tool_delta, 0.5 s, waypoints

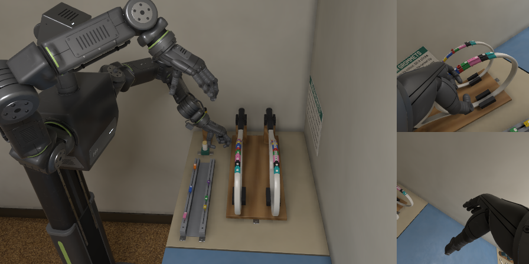R -42 375 720, 0 100 0, 98 0 -22, 81, tips 13 -10 103, 18 89 104, 3 90 105, -11 90 102, -24 88 86. L 18 824 1099, 7 98 -19, -99 9 10, 16, tips 14 -19 91, 14 -60 91, 5 -37 63, -8 -34 56, -18 -33 50. Base. Camera 1097, -4 56 83, 100 8 0

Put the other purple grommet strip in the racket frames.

R500500500 L402576677497499502499t500500500m500500500r500499500l500500500 B500500500
